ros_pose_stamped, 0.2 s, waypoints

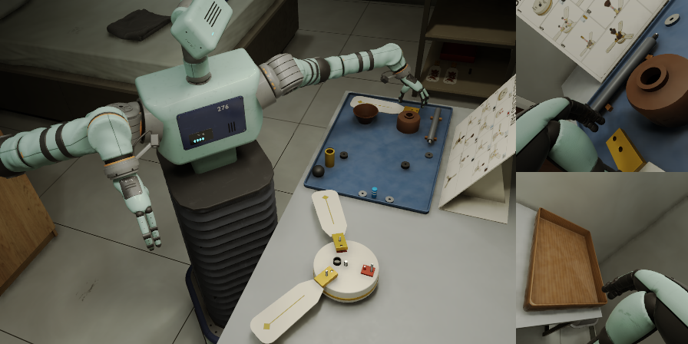R 470 -239 1232, 0 0 -100, 100 0 0, 81, tips 13 -10 103, 18 89 104, 3 90 105. L -62 786 850, -4 1 -100, -74 -67 2, 69, tips 12 1 105, 18 -80 105, 3 -80 105. Base. Camera 1167 -215 1938, -71 21 -67, 37 92 -10
right_pose: {position: {x: 0.4697, y: -0.2393, z: 1.2316}, orientation: {x: 0.707, y: 0.707, z: 0.001, w: 0.001}}
right_gripper: {position: 0.0806}
right_thumb: {thumb_x: 0.0126, thumb_y: -0.0103, thumb_z: 0.1033}
right_index: {index_x: 0.0178, index_y: 0.0890, index_z: 0.1043}
right_middle: {middle_x: 0.0034, middle_y: 0.0896, middle_z: 0.1053}
left_pose: {position: {x: -0.0621, y: 0.7858, z: 0.8501}, orientation: {x: 0.914, y: -0.404, z: -0.022, w: 0.002}}
left_gripper: {position: 0.0686}
left_thumb: {thumb_x: 0.0123, thumb_y: 0.0012, thumb_z: 0.1047}
left_index: {index_x: 0.0181, index_y: -0.0801, index_z: 0.1055}
left_middle: {middle_x: 0.0032, middle_y: -0.0799, middle_z: 0.1053}
base: {forward: 0.0000, left: 0.0000, turn_left: 0.000}

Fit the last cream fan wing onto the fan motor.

right_pose: {position: {x: 0.4697, y: -0.2391, z: 1.2315}, orientation: {x: 0.707, y: 0.707, z: 0.001, w: 0.001}}
left_pose: {position: {x: -0.0623, y: 0.7872, z: 0.8333}, orientation: {x: 0.914, y: -0.405, z: -0.017, w: -0.001}}
left_gripper: {position: 0.0685}
left_thumb: {thumb_x: 0.0124, thumb_y: 0.0010, thumb_z: 0.1047}
left_index: {index_x: 0.0180, index_y: -0.0798, index_z: 0.1054}
left_middle: {middle_x: 0.0032, middle_y: -0.0793, middle_z: 0.1054}
base: {forward: 0.0000, left: -0.0001, turn_left: 0.000}
